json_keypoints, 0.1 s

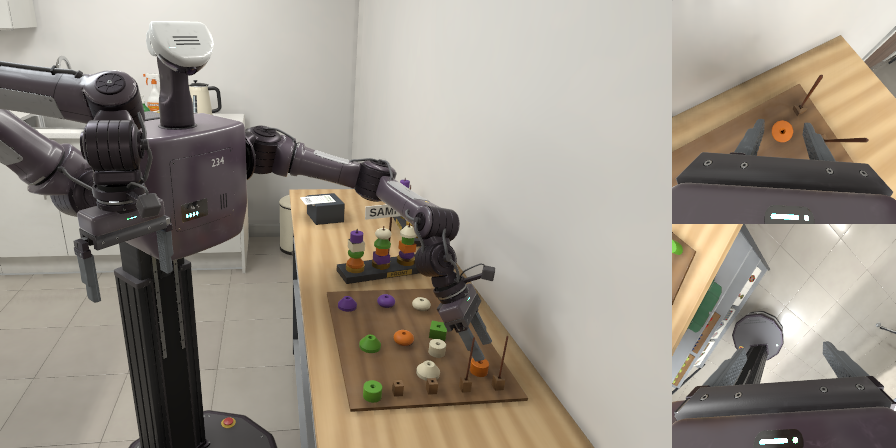R 332 -295 317, 0 0 -100, 0 -100 0, 110. L 705 243 73, 56 11 -82, 18 -98 0, 55. Base. Camera 993 -640 702, -57 73 -38, 78 62 3
{"right": {"points": [332.6, -295.3, 437.3, 332.3, -230.1, 317.5, 332.3, -360.1, 317.2]}, "left": {"points": [637.5, 230.8, 171.0, 711.7, 206.5, 72.4, 698.2, 280.4, 72.7]}, "base": [0.0, 0.0, 0.000]}

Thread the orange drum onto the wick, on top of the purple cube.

{"right": {"points": [331.6, -294.6, 437.7, 331.5, -229.5, 317.8, 331.5, -359.5, 317.7]}, "left": {"points": [638.8, 230.0, 170.1, 713.3, 204.7, 72.1, 700.2, 278.7, 71.8]}, "base": [-0.1, 0.1, 0.000]}
